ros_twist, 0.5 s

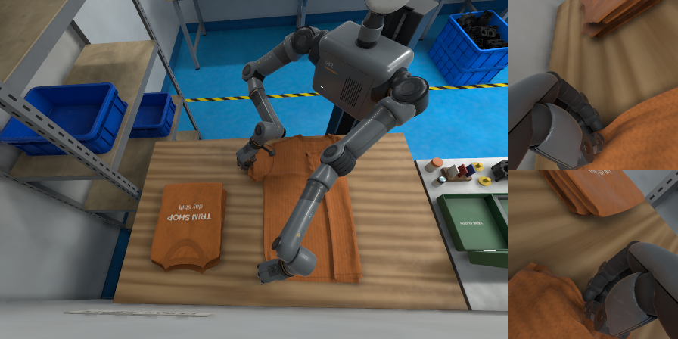R 515 -127 15, -3 1 -100, 93 -37 -4, 0, tips 17 46 119, 25 58 123, 6 57 123, -13 57 121. L 743 276 15, -2 1 -100, -90 44 3, 0, tips 17 -43 120, 25 -58 123, 6 -59 124, -13 -56 121. Base. Camera 784 350 957, -26 -41 -87, -76 64 -8

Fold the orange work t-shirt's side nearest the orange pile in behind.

right_twist: {linear: {x: -0.005, y: 0.003, z: 0.002}, angular: {x: 0.00, y: 0.00, z: 0.00}}
right_gripper: {position: 0.000}
right_thumb: {thumb_x: 0.001, thumb_y: 0.009, thumb_z: -0.006}
right_index: {index_x: -0.001, index_y: -0.007, index_z: -0.004}
right_middle: {middle_x: 0.000, middle_y: -0.006, middle_z: -0.001}
right_ring: {ring_x: 0.001, ring_y: -0.005, ring_z: 0.000}
left_twist: {linear: {x: -0.006, y: 0.002, z: 0.001}, angular: {x: 0.01, y: 0.02, z: 0.00}}
left_gripper: {position: 0.000}
left_thumb: {thumb_x: 0.003, thumb_y: -0.008, thumb_z: -0.005}
left_index: {index_x: -0.001, index_y: 0.005, index_z: -0.002}
left_middle: {middle_x: 0.000, middle_y: 0.005, middle_z: -0.002}
left_ring: {ring_x: 0.000, ring_y: 0.003, ring_z: 0.000}
cmd_vel: {linear: {x: 0.000, y: 0.000}, angular: {z: 0.000}}
